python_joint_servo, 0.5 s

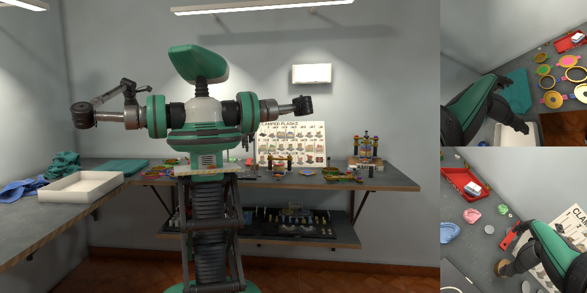R joints 116 79 -122 124 52 -55 63, 478 -294 132, 2 1 -100, 100 -8 2, 86, tips 15 -4 124, 24 97 125, 6 97 125, -10 40 66, -22 39 59. L joints 82 95 -48 130 87 -82 37, 398 332 335, -1 1 -100, -100 -1 1, 96, tips 15 12 123, 21 -106 124, 4 -106 125, -13 -107 122, -28 -104 102. Torso joints 265. Base. Camera -1461 141 523, 97 -14 -19, -15 -99 -3
right.servo_j([2.020, 1.385, -2.125, 2.166, 0.915, -0.966, 1.091])
right.gripper.move(0.086)
right.move_thumb(0.015, -0.004, 0.124)
right.move_index(0.024, 0.097, 0.125)
right.move_middle(0.006, 0.097, 0.125)
right.move_ring(-0.010, 0.040, 0.066)
right.move_little(-0.022, 0.039, 0.059)
left.servo_j([1.431, 1.653, -0.829, 2.264, 1.519, -1.432, 0.642])
left.gripper.move(0.096)
left.move_thumb(0.015, 0.012, 0.123)
left.move_index(0.021, -0.106, 0.124)
left.move_middle(0.004, -0.106, 0.125)
left.move_ring(-0.013, -0.107, 0.122)
left.move_little(-0.028, -0.104, 0.102)
torso.move(0.265)
base.move(0.000, 0.000, 0.000)

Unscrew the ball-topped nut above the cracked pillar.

right.servo_j([2.018, 1.968, -1.996, 2.374, 1.004, -1.064, 0.696])
right.move_index(0.024, 0.098, 0.125)
right.move_little(-0.021, 0.039, 0.059)
left.servo_j([1.431, 1.651, -0.829, 2.263, 1.517, -1.433, 0.642])
